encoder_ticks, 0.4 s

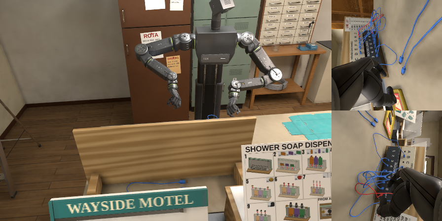R joints 62 79 -95 130 0 -46 27, 471 -301 186, 56 -47 -68, 64 77 0, 16, tips 14 19 91, 14 59 91, 5 36 62, -8 34 56, -18 33 50. L joints 31 41 -74 121 -14 -69 15, 457 107 112, 59 44 -68, -59 81 0, 16, tips 14 -19 90, 14 -59 92, 5 -36 62, -8 -34 55, -18 -33 50. Torso joints 815. Base. Camera 1788 -258 1019, -84 -5 -54, -4 100 -4
2754,2944,963,3522,2046,1527,2356,16,14,19,91,14,59,91,5,36,62,-8,34,56,-18,33,50,2405,2510,1200,3427,1891,1261,2219,16,14,-19,90,14,-59,92,5,-36,62,-8,-34,55,-18,-33,50,815,0,0,2048

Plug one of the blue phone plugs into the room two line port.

2752,2952,963,3534,2039,1523,2360,16,14,18,91,14,59,91,5,36,63,-8,34,56,-18,33,50,2401,2513,1199,3438,1884,1253,2220,15,14,-20,91,14,-59,92,5,-36,62,-8,-34,55,-18,-33,50,815,65,-5,1947
